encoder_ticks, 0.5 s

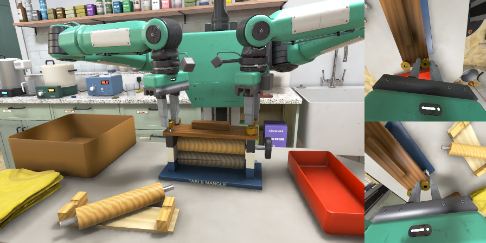R joints 104 34 -95 106 -78 89 -165, 544 -115 156, -1 1 -100, 83 -56 -1, 25. L joints 111 32 -103 111 -74 82 140, 511 91 151, -1 0 -100, -90 43 1, 25. Torso joints 606. Base. Camera 1138 32 334, -94 -18 -29, -17 98 -5
3229,2440,966,3255,1160,3063,174,25,3307,2408,877,3307,1209,2986,3643,25,606,0,0,2048

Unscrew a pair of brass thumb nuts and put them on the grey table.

3231,2441,966,3255,1161,3067,175,21,3335,2404,854,3307,1226,2970,3922,21,606,0,0,2048
